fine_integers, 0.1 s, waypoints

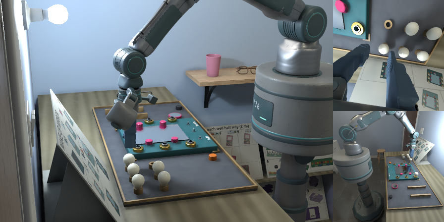R 679 154 107, 1 -1 -100, 14 99 -1, 46. Base. Camera 948 1399 663, -28 -90 -34, -96 29 1
67877,15402,10672,2209,31274,-139,4618,0,0,0

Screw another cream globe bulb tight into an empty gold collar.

68181,15780,9551,1578,31353,-83,4619,-7,1,2
